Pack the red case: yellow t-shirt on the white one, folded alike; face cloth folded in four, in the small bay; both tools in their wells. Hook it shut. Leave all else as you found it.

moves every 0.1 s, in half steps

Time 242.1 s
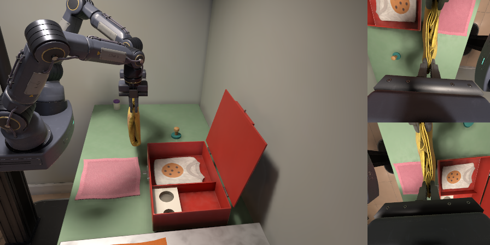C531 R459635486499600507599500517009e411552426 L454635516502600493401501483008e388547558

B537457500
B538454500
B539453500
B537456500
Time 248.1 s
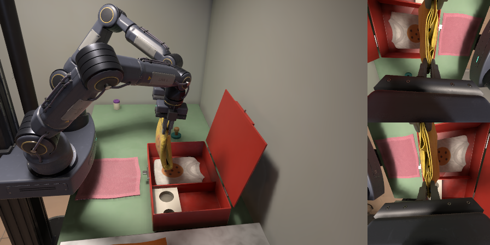C531 R492641458484599504597515518009e453557399 L487641488487599491402485484008e431552529

R496526502496500520500 L496526502496502520500
R497528500497498521500 L499528502497502521500
R498528499496498523500 L498528499497500521500
R498530499496498523500 L497530500496500520500
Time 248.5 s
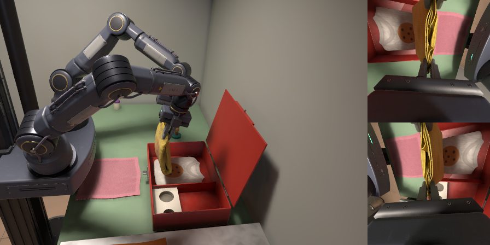C531 R492647459469595502593531518008e461565402 L487647488471595489406470486007e439560528

R497528500496498520500 L497530500496502520500
R496528502496498520500 L497530500495502522500
R497528500496500520500 L497528500496502520500
R497518500497500513500 L499516502498502512500
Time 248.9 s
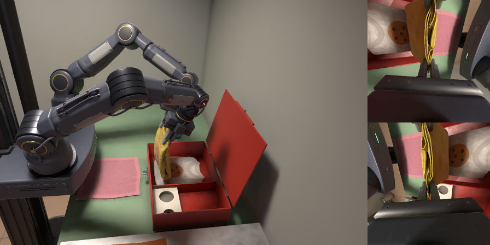C531 R492653459454589499587545518008e468573406 L487653488456589486412455488007e447569527

hold
L496498499500500500500
L497498500
hold
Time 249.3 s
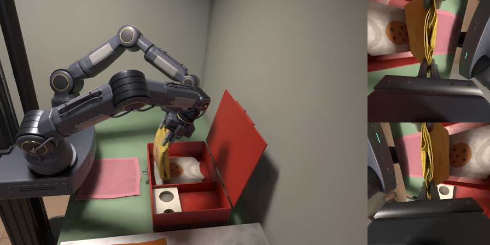C531 R492654459453588498587546518008e468574407 L487654488455588486412453488007e448569526

hold
hold
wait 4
R488502498 L488502498
R481506497 L480506496
